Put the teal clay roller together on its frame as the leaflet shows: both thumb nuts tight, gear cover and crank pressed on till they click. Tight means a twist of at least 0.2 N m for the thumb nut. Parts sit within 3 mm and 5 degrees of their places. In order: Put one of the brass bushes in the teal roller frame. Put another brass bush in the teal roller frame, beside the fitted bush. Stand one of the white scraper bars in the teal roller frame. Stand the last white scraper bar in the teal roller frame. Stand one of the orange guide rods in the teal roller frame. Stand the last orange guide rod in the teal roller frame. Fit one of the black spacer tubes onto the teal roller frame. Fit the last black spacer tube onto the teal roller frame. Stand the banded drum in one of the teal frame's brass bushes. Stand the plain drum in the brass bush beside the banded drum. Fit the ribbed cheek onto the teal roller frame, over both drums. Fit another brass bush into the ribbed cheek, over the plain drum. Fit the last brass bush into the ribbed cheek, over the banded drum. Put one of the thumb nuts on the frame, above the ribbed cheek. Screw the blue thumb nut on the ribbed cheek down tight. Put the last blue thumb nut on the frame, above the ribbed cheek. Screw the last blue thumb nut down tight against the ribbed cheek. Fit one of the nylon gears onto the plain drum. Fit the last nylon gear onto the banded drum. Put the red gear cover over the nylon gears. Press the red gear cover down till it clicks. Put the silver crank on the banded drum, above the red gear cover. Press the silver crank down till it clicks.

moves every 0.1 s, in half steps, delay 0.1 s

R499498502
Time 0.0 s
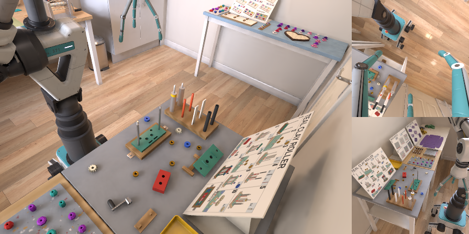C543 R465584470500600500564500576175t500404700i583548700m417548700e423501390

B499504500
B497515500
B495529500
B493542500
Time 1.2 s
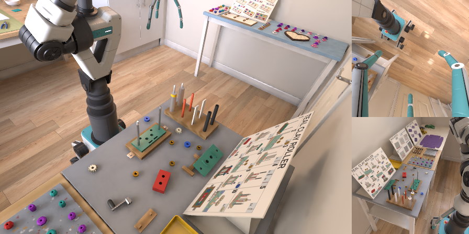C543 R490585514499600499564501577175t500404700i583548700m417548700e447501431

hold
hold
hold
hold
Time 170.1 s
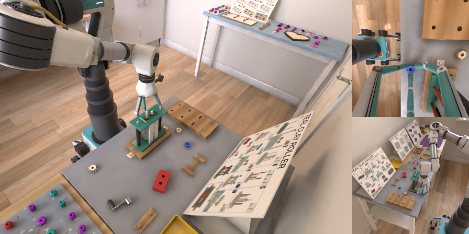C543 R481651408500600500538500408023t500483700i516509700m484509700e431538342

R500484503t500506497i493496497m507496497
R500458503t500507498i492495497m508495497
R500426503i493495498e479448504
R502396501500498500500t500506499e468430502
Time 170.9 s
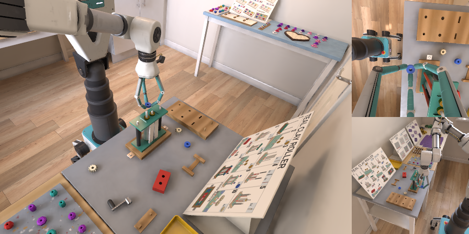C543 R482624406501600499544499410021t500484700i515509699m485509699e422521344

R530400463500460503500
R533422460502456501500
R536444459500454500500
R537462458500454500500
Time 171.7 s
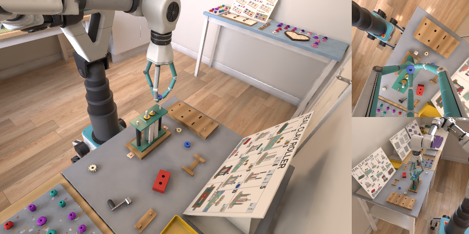C543 R493608391500600500582500443021t500484700i515509699m485509699e418520342

R509518489e499512494
R504512498500494500500
hold
hold
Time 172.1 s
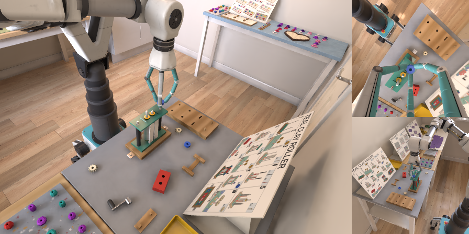C543 R495610390500600500585500448021t500484700i515509699m485509699e418521342

hold
R499506502
R497510503500500497500
R497512503
hold
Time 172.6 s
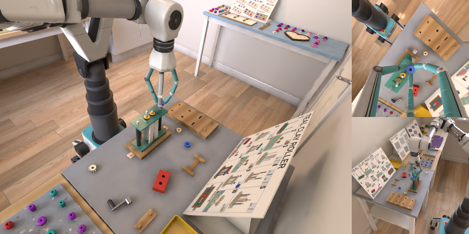C543 R495612390501600500585499448021t500484700i515509699m485509699e418522341

R500504503
R500504503
R499506502
R499506502
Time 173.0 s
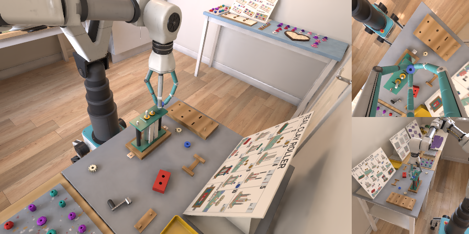C543 R495613390501600500585499448021t500484700i515509699m485509699e418523341

hold
R500502503
hold
hold
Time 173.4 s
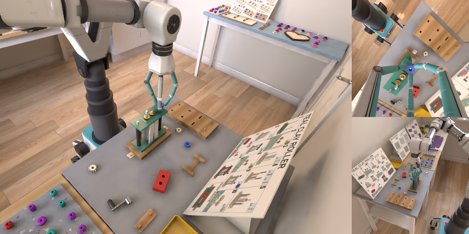C543 R495614390501600500585499448021t500484700i515509699m485509699e418523341

hold
R499504504t500508497i490495496m509495497
R499510504500506500500t500512496i484491494m515492495
R499510504500540500500t500514495i482490493m518490493
R500506503500580500500i482489493e501486506
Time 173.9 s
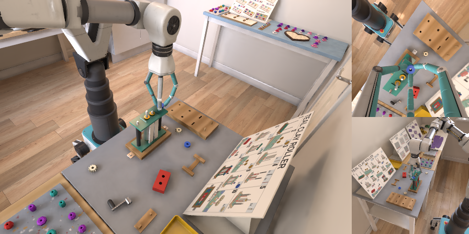C543 R494615390501600500584499446020t500485699i514509699m486509699e418524341

R500500503498608499500
R502500504498620499500m516489494
R502500504500622500500
R502500504500624500500e504478511
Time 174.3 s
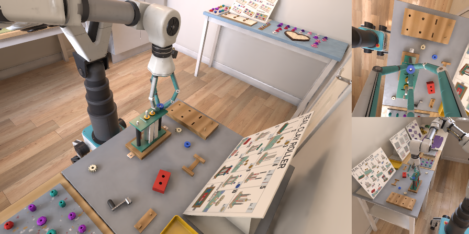C543 R494615390501600499537499407019t500485699i515508699m486509699e419520342

R502500504500624500500
R500500503500620500500
R500500503500596500500e501484508
R500500503500570500500e501474514
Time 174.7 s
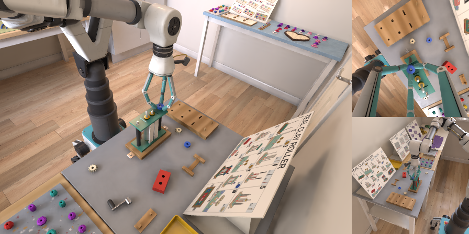C543 R494615390500600499466499406019t500485699i515508699m486508699e420516345

R501500506499550502500e507426545
R499500507499542502500e519366598
R499500504500542500500e524340635
R499500502500546500500e530350656
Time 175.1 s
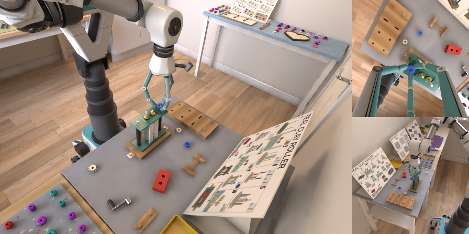C543 R494615390499600499439498421019t500486698i516509699m487509699e423498358

R499500502500560500500t500511497i479491493e542368689
R500500500500578500500e556392713
R501498498498574499500e552430684
R503498500497550497500t500513496i478493492m513489494
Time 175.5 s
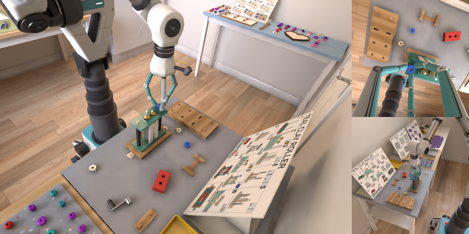C543 R494615390499600500414499449019t500485699i517508699m488509699e431478391

R500500500498522499500
R500500500
hold
Ri480490493m517490494
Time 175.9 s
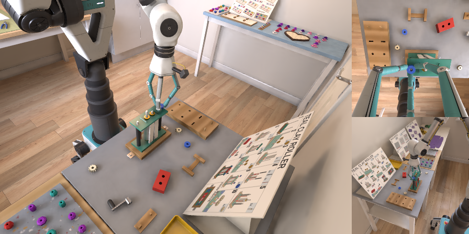C543 R495615390499600499407499463019t500486699i514510699m486508699e432476397

Rt500509497i485492495m513493495
Rt500503499i495497499m505498499
Rt500499500i500501500m499500500
Rt500499500i501501500m499500500
Rt500499500i501501500m498501500
Rt500498500i502501500m498501500
Rt500498500i502502500m498501500
Ri501501500
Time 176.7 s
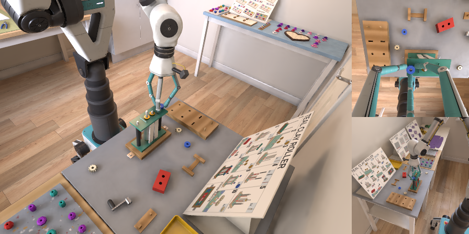C543 R495616390499600499407499463026t500482699i517511699m483510699e432476397

R500496503500492500500t500497500
R500496503500454500500i501499500
R499494504500410500500m499501500e476524416
R497494503502378501500
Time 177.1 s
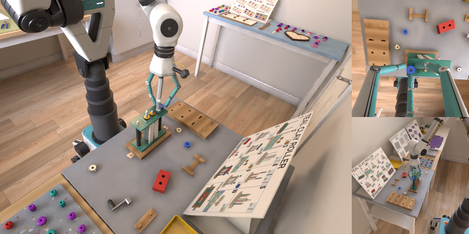C543 R495615390499600499418499442030t500479699i518511699m482510699e430478391

R499492502502366501500e462552369
R500492500500364500500e468560378
R502492501500364500500e472560395
R502492501500362500500e478556415
